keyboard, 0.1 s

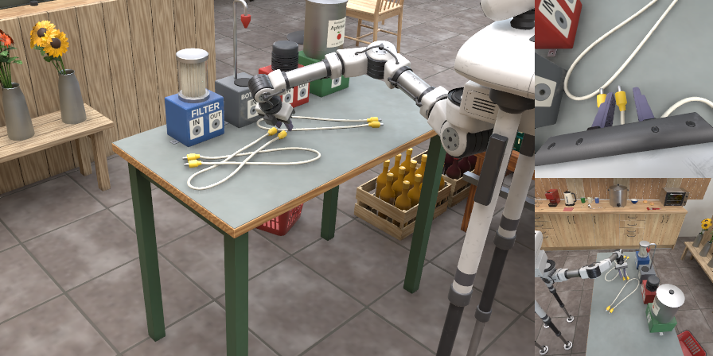R 71 843 1717, 34 79 52, 84 -1 -54, 32. Camera 894, 1 52 85, 100 -2 0

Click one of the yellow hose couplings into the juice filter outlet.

-
